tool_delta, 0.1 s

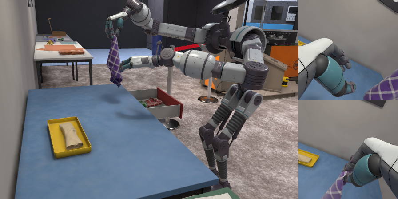R -215 157 1598, -9 96 -27, -93 -18 -32, 0, tips 18 50 153, 31 61 155, 5 62 154. L -118 308 1443, -64 47 61, 72 9 69, 40, tips 21 -28 153, 29 -88 155, 6 -89 154. Base. Camera 1433, 1 33 94, 100 -4 0

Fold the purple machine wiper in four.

R508504489501494498500t507533485i497478490m502489494 L487516504507514493501t500500499i500500500 B500500500
